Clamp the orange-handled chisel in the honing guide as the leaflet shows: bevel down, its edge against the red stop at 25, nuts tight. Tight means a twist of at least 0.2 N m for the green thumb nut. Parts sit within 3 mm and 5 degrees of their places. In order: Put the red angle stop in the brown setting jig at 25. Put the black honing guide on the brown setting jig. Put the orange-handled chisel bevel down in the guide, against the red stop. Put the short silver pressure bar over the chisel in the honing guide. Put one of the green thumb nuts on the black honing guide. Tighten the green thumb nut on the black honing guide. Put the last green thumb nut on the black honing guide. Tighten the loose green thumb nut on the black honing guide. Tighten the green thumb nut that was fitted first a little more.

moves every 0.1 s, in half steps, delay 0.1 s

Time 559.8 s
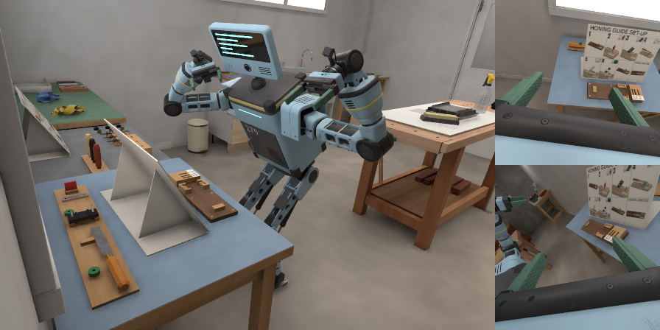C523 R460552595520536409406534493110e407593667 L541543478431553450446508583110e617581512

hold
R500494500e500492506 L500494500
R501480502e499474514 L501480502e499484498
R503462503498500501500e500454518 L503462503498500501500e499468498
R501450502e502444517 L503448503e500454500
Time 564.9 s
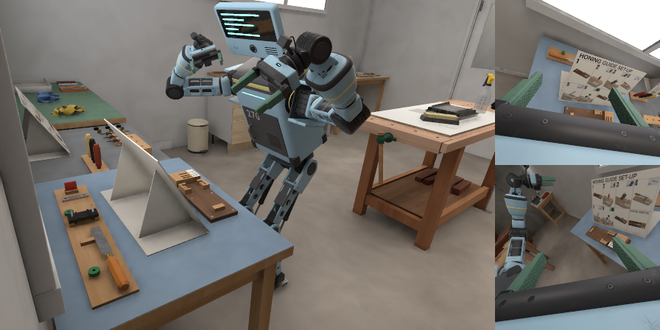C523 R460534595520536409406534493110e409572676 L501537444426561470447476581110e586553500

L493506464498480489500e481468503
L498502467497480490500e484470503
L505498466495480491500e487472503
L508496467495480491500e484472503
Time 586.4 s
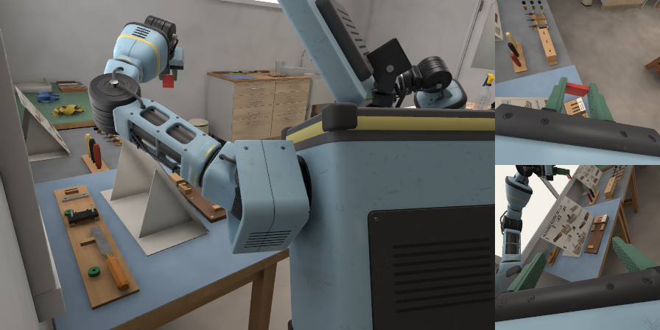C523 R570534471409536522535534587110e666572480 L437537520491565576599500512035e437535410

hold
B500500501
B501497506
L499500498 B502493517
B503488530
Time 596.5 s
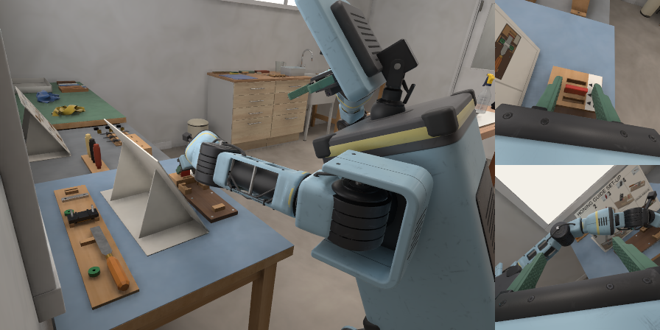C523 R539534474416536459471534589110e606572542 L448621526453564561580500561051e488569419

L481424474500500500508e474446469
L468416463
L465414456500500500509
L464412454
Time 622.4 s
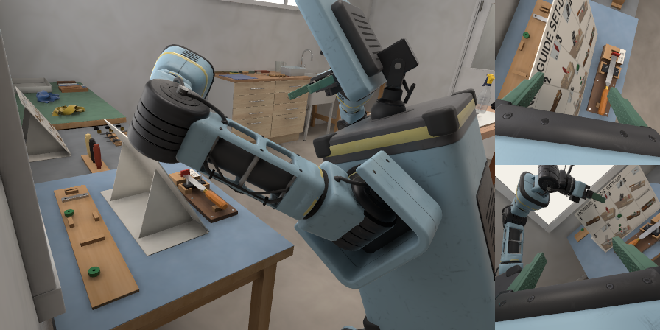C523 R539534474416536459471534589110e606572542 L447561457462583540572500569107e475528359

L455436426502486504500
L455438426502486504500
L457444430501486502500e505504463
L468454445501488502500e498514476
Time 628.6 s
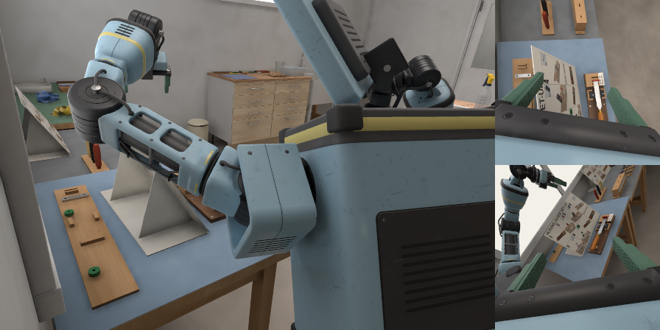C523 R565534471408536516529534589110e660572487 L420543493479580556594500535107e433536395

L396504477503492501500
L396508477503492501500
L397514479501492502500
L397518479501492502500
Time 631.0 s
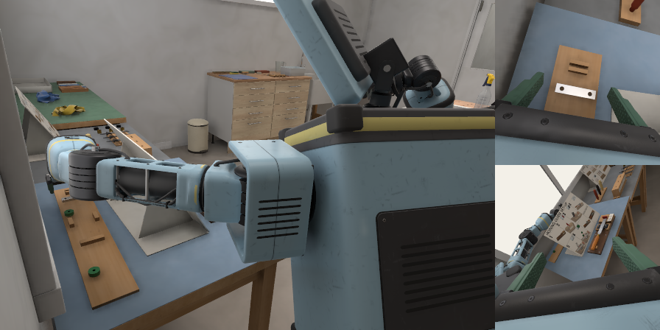C523 R565534471408536516529534589110e660572487 L363625484463577552581500559107e429568395

hold
hold
L501512502500500500489
L503526503500500500488
L503530503e502504510
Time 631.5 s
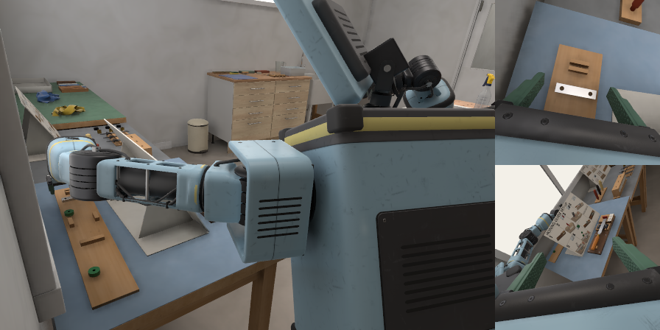C523 R565534471408536516529534589110e660572487 L363628484463577552581500558095e429569395

L501526502
L501522502
L500520500
L500512500
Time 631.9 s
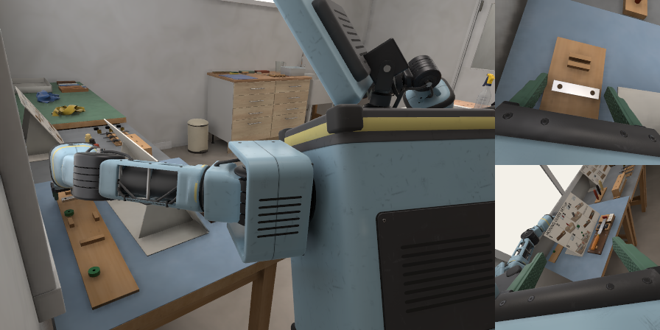C523 R565534471408536516529534589110e660572487 L363633485463577552581500558095e430570397

L500504500
hold
L500500500501500502460
L500500500500500500460
L500500500500500500460
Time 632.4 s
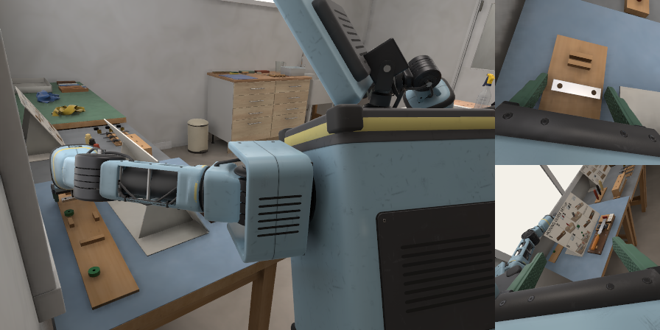C523 R565534471408536516529534589110e660572487 L363633485462576552581500558086e430571397

L500500500500500500460
L500500500500500500490
L500500500500500500490
L500500500500500500490
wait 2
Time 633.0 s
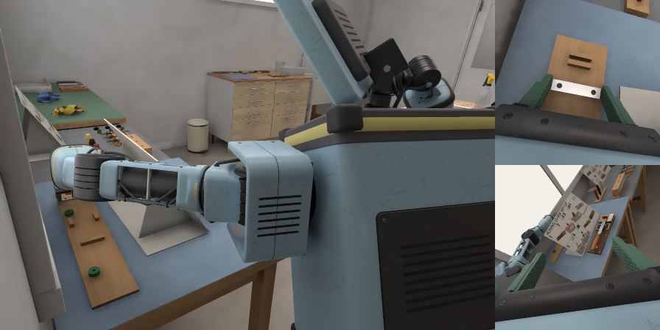C523 R565534471408536516529534589110e660572487 L363633485462577552581500558079e430571397

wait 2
L500478500
L500452500
L501428502
L502414504
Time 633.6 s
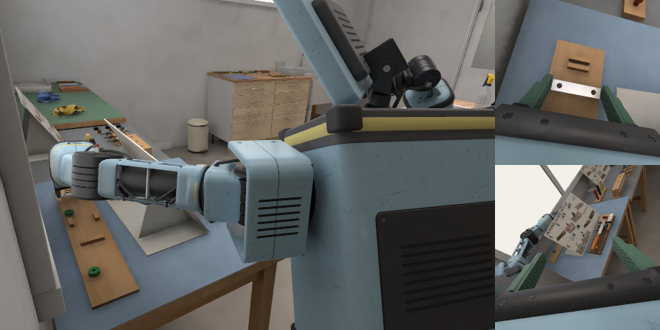C523 R565534471408536516529534589110e660572487 L363628485462577552581500558079e429568396

L502402506
L500396504
L501394506
L501396506
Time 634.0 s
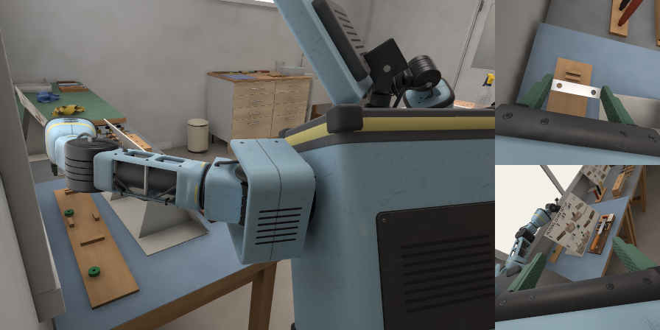C523 R565534471408536516529534589110e660572487 L363608485462577552581500559079e429561394

L503396507
L502394506
L506394508e514452522
L511398510
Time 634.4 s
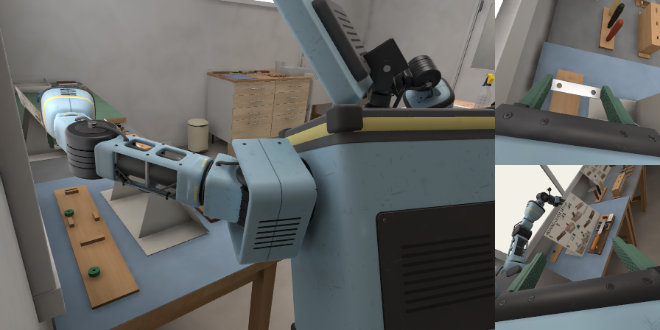C523 R565534471408536516529534589110e660572487 L364585487463577552581500558079e430554396

L522400515
L531404521500502500500
L544410527500504500500
L557420532499504503500
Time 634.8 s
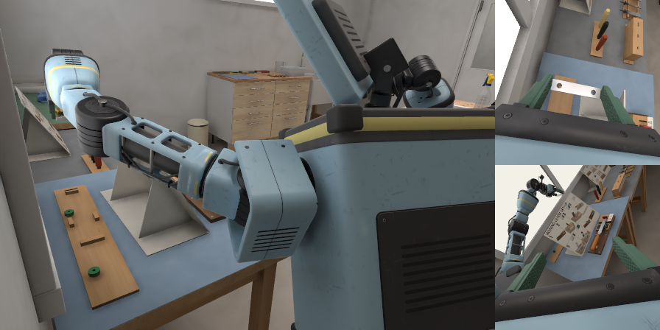C523 R565534471408536516529534589110e660572487 L370560490464577553582499558079e435541404

L571436537499504503500
L581450541500506500500
L587466545500508500500
L592478545499508498500
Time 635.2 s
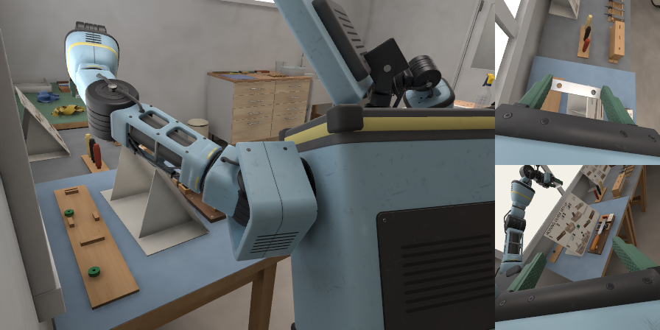C523 R565534471408536516529534589110e660572487 L386547499465576554584500554079e437536406

L594492546499506498500
L596498546500506500500e510488509
L594504546500508500500
L596504546500508500500
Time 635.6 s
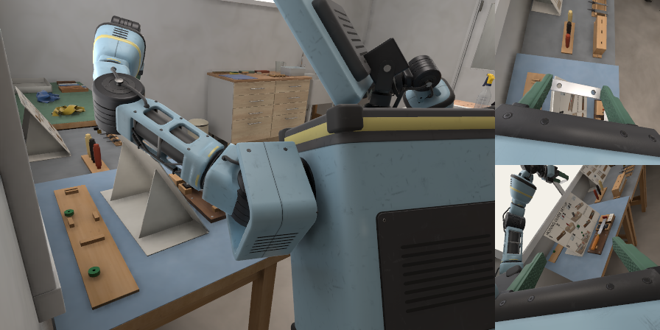C523 R565534471408536516529534589110e660572487 L407545509467576556587501550079e440533409

L596508546499506498500
L596506546500506500500
L594506546500508500500
L594506546502508499500
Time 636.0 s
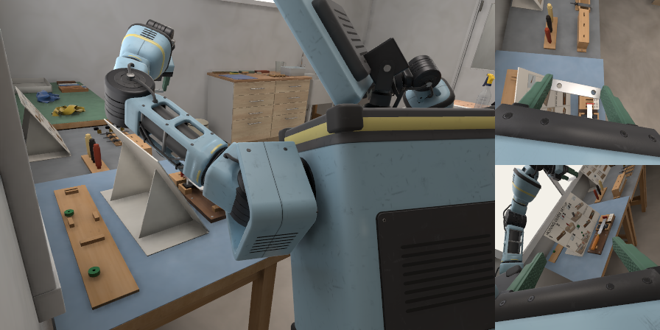C523 R565534471408536516529534589110e660572487 L428546519470577557589501546079e444532416

L594506546501508497500e531488537
L595506544500506500500
L593504545500506500500
L586506541500506500500
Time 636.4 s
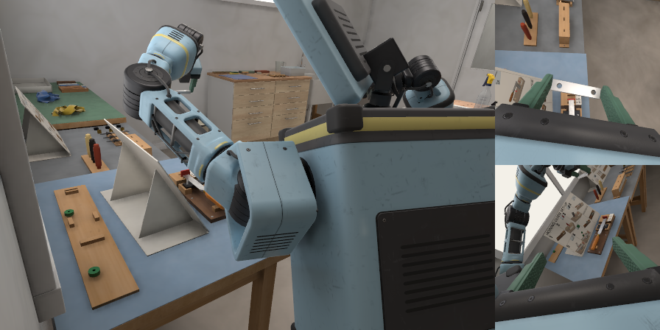C523 R565534471408536516529534589110e660572487 L449548528474577559591500541079e452530425

L569504533500506500500
L547504523
L524502511
hold
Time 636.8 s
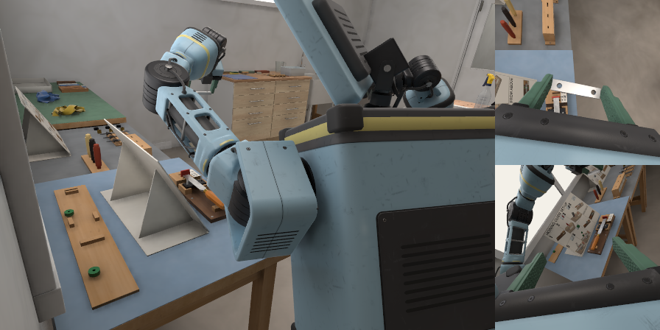C523 R565534471408536516529534589110e660572487 L462549535476577559593500538079e458529431

hold
hold
hold
B500500501
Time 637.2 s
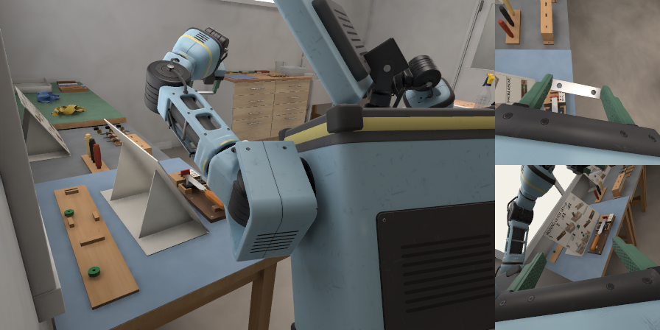C523 R565534471408536516529534589110e660572487 L462549535476577559593500538079e458529431

B499499509
B498497523
B497495538
B495494551
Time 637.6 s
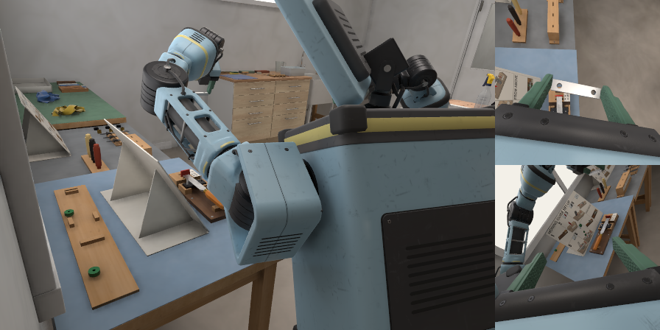C523 R562534470407536512525534590110e657572489 L456549529473577558591500542079e457529427

B494493561
B494493568
B494492570
B494492567
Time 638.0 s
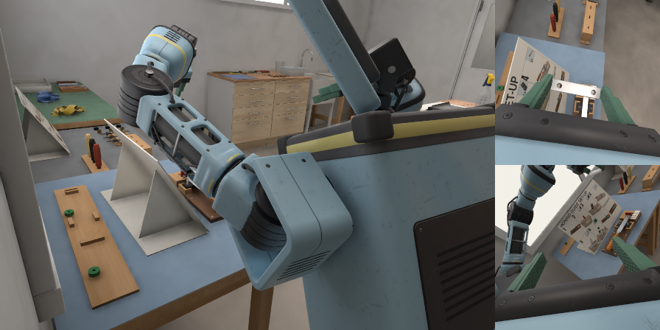C523 R546534464407536492505534594110e633572503 L430549498461577551579500561079e453529396

B494493561
B495494551
B496496538
B498498523
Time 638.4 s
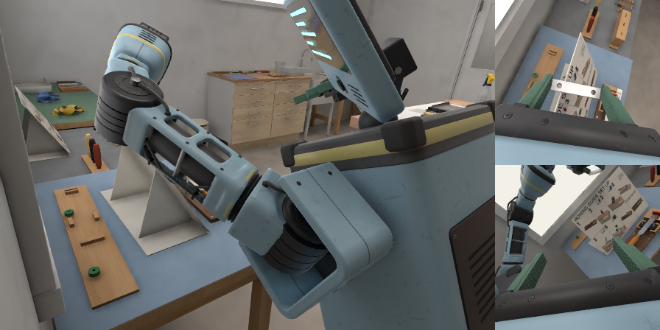C523 R536534456410536477490534593110e616572510 L416549472453577544569500572079e455529376

hold
hold
hold
hold
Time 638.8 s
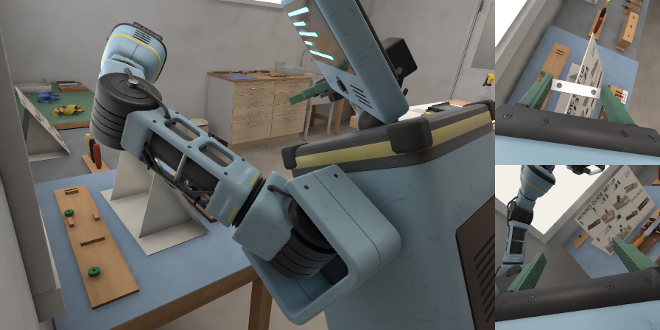C523 R535534456410536476489534593110e614572510 L415549470453577544568500573079e455529374

hold
E496500
E476499
E445499
E412499
